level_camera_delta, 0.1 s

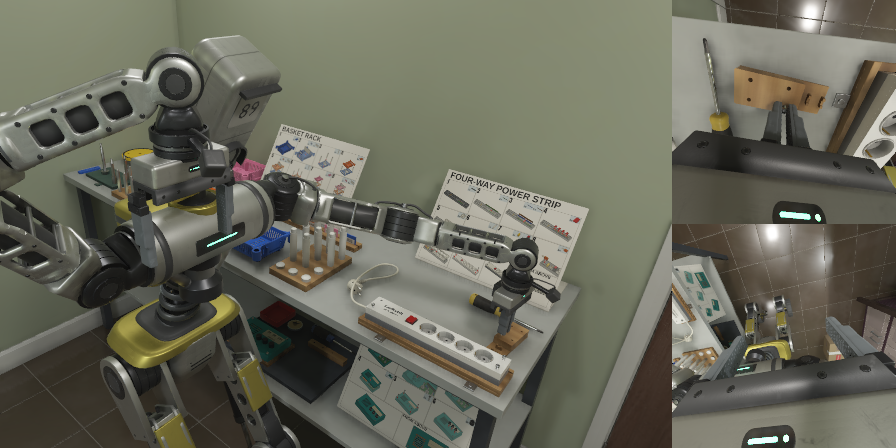R -177 322 574, 0 100 0, -61 0 -79, 110. L 454 750 968, 0 100 0, -72 0 -70, 8. Base. Camera 793, 2 45 89, 100 -5 0

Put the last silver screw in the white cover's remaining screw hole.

L500489500500500500492 B500500500
